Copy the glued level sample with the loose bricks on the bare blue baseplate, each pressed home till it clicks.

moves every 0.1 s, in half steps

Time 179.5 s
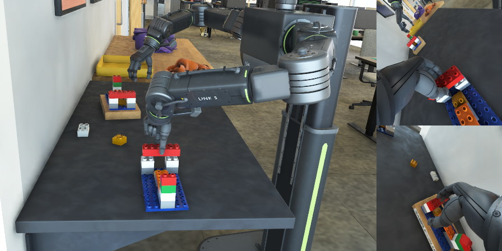C521 R462579584499600500429500429052t512507604i520571605m505571605r492533556l482533550e517524664 L489597469500600501517501401027t513481604i520441605m506441605r492466548l482466544e560536426

Lt502479494i499510498m499511497
Ll500499499
Lt502480494r499499499
L501500502t501481495
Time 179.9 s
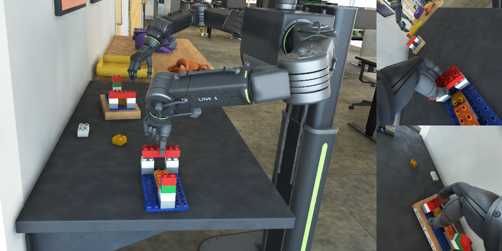C521 R462579584499600500429500429052t512507604i520571605m505571605r492533556l482533550e517524664 L489597468500600500517500401026t513481604i520442605m505442605r492465547l482465543e560536426

L498504501500498500500t501483496i499508498m500509497
L498508501t501485496i499507498m500508497r500499500
L500508500t501487497i499506499m500507498
L500506500500498500500t501488498i499505499m500506498
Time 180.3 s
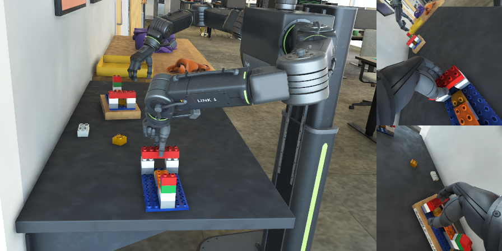C521 R462579584499600500429500429052t512507604i520571605m505571605r492533556l482533550e517524664 L489598469500600500518500402027t512481604i520442605m505442605r491464547l482465542e559536426

L497504499t501489498
L498502501
L502502504
L506502504t500489498i500505499m499505498
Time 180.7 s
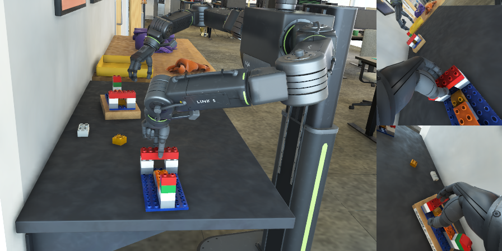C521 R462579584499600500429500429052t512507604i520571605m505571605r492533556l482533550e517524664 L488599469500600500519500402027t513482605i520442605m506442605r492464547l482465542e559536426

L510502502
L509502496i500504499
L506502493i499505499e500494500
L501502493t502488497m500506498
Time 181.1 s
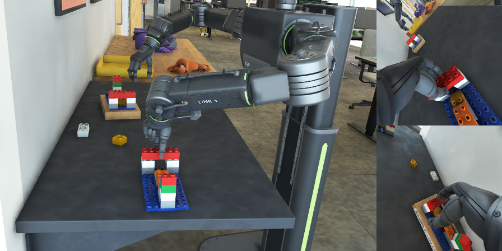C521 R462579584499600500429500429052t512507604i520571605m505571605r492533556l482533550e517524664 L489599469500600500519500402027t512481605i520441605m505441605r492464547l482465542e560536426

L497504499t502487497i499506499m500507498
L496508502t503476493i499512497m500512496r500500501l500501501
L499514503t504463484i498519494m499519492
L501520502t505457477i497522491m499522489
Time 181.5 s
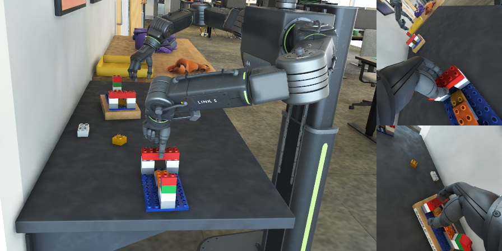C521 R462579584499600500429500429052t512507604i520571605m505571605r492533556l482533550e517524664 L489599468500600500519500402026t513481604i520443605m505443605r492464548l481465543e559536426

L503526501t506456477i497522492
L502528499t506456476r500500499
L502526499i498522492l500499499
Lt506457478i497521492m499520491
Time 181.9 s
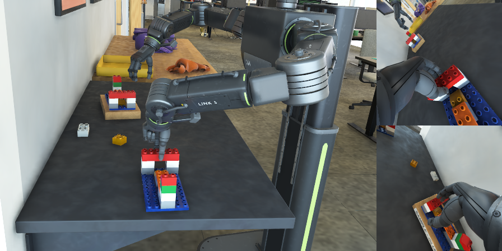C521 R462579584499600500429499429052t512507604i520571605m505571605r492533556l482533550e517524664 L489600468500600500519500402025t513481604i521444605m506443604r492464547l481465543e559536427

Lt505459480i496520493m499519492
hold
Lt504461482i497518494m496517493
Lt504463483m497517494
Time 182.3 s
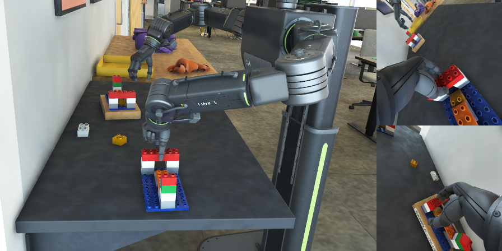C521 R462579585499600500429500429052t512507604i520571605m505571605r492533556l482533550e517524664 L489601469500600500519500402025t513481604i520444605m507444604r492464547l481465542e558537427

L503512501t504463484i498517494
L502504499t503471490i498513496m499513496
L502502499t501489498i499504499m499504499
L502498499t500501500i500499500m499500500
